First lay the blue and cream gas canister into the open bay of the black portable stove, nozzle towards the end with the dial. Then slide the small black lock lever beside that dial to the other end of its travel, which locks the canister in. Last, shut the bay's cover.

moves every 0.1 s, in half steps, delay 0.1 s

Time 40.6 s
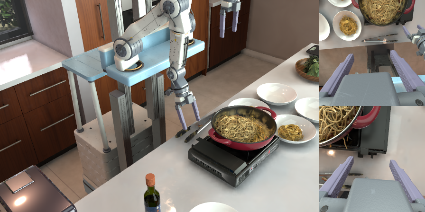C534 R527728553526593473429500430080e510595570 L569639599500600500429500430080e529568660

hold
hold
hold
hold
hold
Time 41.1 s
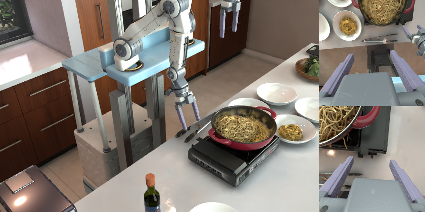C534 R527728553526593473429500430080e510595570 L569639599500600500429500430080e529568660

hold
hold
hold
hold
hold
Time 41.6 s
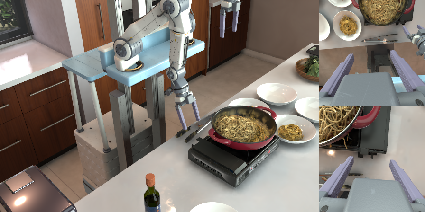C534 R527728553526593473429500430080e510595570 L569639599500600500429500430080e529568660

done
